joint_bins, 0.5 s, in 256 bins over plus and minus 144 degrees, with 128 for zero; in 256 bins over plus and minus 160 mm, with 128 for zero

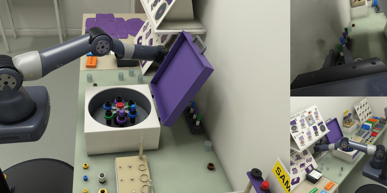R joints -21 86 21 -72 82 -75, 772 50 101, 37 -87 -33, -92 -40 1, 28. Torso joints 494. Base. Camera 400 -862 792, 16 78 -61, 99 -16 6

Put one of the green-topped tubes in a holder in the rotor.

130 129 127 127 126 128 64 128 128 128 128
